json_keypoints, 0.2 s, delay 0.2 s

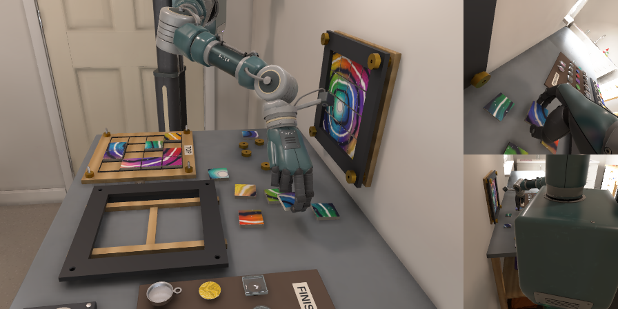R 435 -769 59, 1 1 -100, 38 -92 -1, 43, tips 15 18 124, 24 77 126, 6 77 125, -10 41 57, -21 41 51. Base. Camera 421 -1369 452, -16 87 -46, 98 19 2
{"arm": {"points": [433.8, -770.3, 178.7, 422.5, -739.8, 58.9, 446.8, -798.2, 58.5], "thumb": [15.2, 18.5, 124.2], "index": [23.9, 76.6, 125.5], "middle": [6.4, 77.0, 125.2], "ring": [-9.8, 41.4, 56.7], "little": [-21.5, 41.1, 51.4]}, "base": [0.0, 0.0, 0.000]}

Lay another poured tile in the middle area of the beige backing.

{"arm": {"points": [358.7, -736.2, 197.0, 358.2, -707.2, 78.0, 361.3, -755.5, 76.1], "thumb": [16.2, 31.4, 122.3], "index": [23.2, 70.0, 124.5], "middle": [6.3, 70.7, 124.1], "ring": [-10.2, 42.7, 55.5], "little": [-21.3, 41.5, 51.1]}, "base": [-0.3, 0.1, 0.000]}
